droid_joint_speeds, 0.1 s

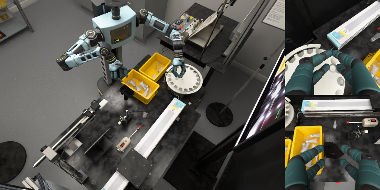R joints 81 71 -54 129 82 -87 131, 468 -230 1065, 55 15 -82, 26 -97 0, 36, tips 19 -26 131, 19 26 131, -19 26 131, -19 -26 131. L joints 72 35 -53 87 60 -75 107, 658 143 1017, 59 -28 -76, -42 -91 0, 0, tips 19 6 131, 19 -7 130, -19 -14 131, -19 16 131. Torso joints 634. Base. Camera 1145 -636 2110, -39 35 -85, 60 80 5

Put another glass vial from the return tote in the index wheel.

[0.00, 0.00, 0.00, 0.01, 0.00, 0.00, 0.01, 0.68, 0.000, 0.000, 0.000, 0.000, 0.000, 0.000, 0.000, 0.000, 0.000, 0.000, 0.000, 0.000, -0.06, -0.32, -0.13, -0.47, -0.53, 0.27, 0.43, 1.00, 0.000, 0.000, 0.000, 0.000, 0.000, 0.000, 0.000, 0.000, 0.000, 0.000, 0.000, 0.000, 0.000, 0.000, 0.000, 0.00]
